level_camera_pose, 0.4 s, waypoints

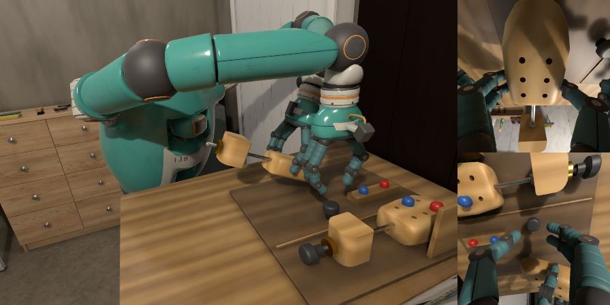R 179 243 429, 1 100 0, -98 1 -21, 41, tips 0 -30 145, 12 29 146, -12 29 147. L 110 248 550, -41 90 -16, 31 -2 -95, 75, tips 0 47 145, 12 -46 146, -12 -43 146. Base. Camera 1160, -3 37 93, 100 8 0
R545561357501600500402501479041t500500500i500500500m500500500 L527562388459590484531498405075t500500500i500500500m500500500 B500500500

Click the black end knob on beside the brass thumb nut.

R545574358501600500402501479041t500501500 L527561388458590484532498405060t500455489i500534493m500535490
